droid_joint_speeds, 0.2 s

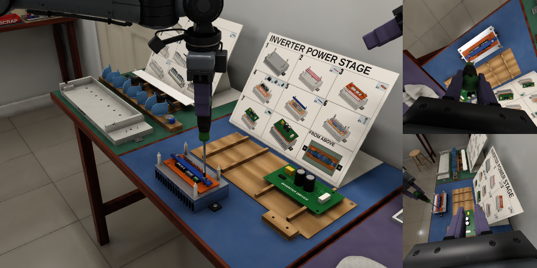R joints 60 59 -93 98 -29 19 -136, 462 -166 381, 12 76 -64, 99 -16 0, 22. L joints -14 17 -46 113 6 -90 -12, 231 62 248, 2 1 -100, 80 59 2, 31. Torso joints 767. Base. Camera -281 -431 601, 62 60 -51, 70 -72 -1

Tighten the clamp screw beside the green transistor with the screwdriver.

[0.00, 0.00, 0.00, 0.00, 0.00, 0.00, 0.00, 0.77, -0.12, -0.09, 0.35, 0.02, -1.02, 0.05, -1.54, 0.76, 0.000, 0.000, 0.000, 0.00]
